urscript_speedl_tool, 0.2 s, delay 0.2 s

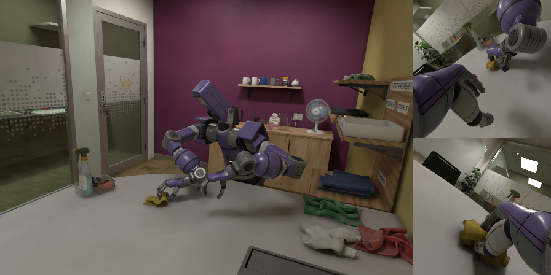R -194 593 1163, -52 84 -12, -82 -53 -18, 15, tips 17 34 123, 21 63 125, 4 64 125, -13 61 122. L 46 503 1044, -17 98 3, 97 18 -15, 47, tips 15 -16 125, 21 -78 126, 4 -78 126, -12 -79 121. Base. Camera 617, 1 22 97, 100 -4 0

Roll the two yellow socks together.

speedl(in_tool([-0.001, 0.025, -0.028, 0.43, -0.03, 0.06]), a=5) # right
rq_move(255) # right
set_thumb([0.000, 0.015, -0.005]) # right
set_index([0.000, -0.010, -0.005]) # right
set_middle([0.000, -0.005, -0.005]) # right
set_ring([0.000, 0.000, 0.000]) # right
speedl(in_tool([0.000, 0.000, 0.000, 0.00, 0.00, 0.00]), a=5) # left
rq_move(132) # left
set_thumb([0.000, 0.000, 0.000]) # left
set_index([0.000, 0.000, 0.000]) # left
set_middle([0.000, 0.000, 0.000]) # left
set_ring([0.000, 0.000, 0.000]) # left
set_base([0.000, 0.000, 0.00])
